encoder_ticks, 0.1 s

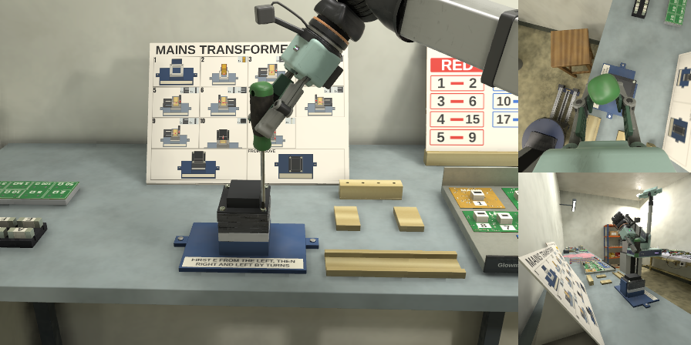R joints 52 100 114 114 36 -84 -68, 608 -492 236, 60 18 -78, 30 -95 2, 33. Torso joints 608. Base. Camera 566 285 505, 6 -91 -41, -100 -6 -2
2635,3181,114,114,2454,1090,1273,33,608,0,0,2048

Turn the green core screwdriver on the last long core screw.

2630,3182,109,109,2437,1126,1326,26,608,0,0,2048
